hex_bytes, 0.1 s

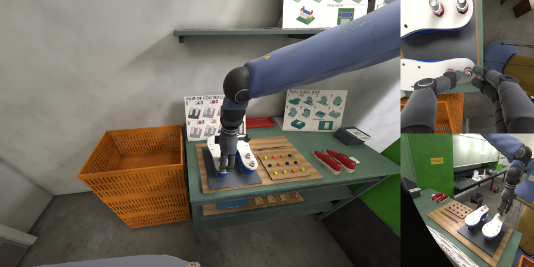R 104 479 376, 0 100 0, -2 0 -100, 19, tips 0 -22 177, 15 20 178, -15 21 178. Base. Camera 638, 0 64 77, 100 0 0

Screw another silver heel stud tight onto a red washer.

7FA8038018007FF5B2DE5800800800800800800800800800800800800
